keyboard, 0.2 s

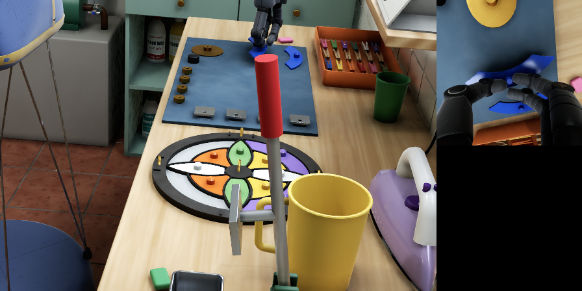R 165 638 1836, 0 100 0, 38 0 93, 4, tips 0 -16 159, 15 15 161, -15 7 159. Base. Camera 1522, 3 46 89, 100 -7 0

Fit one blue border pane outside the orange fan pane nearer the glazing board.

> a9 r13 s31 q8 x4 thumb 0 1 -1 index 0 -1 -1 middle 0 -1 0
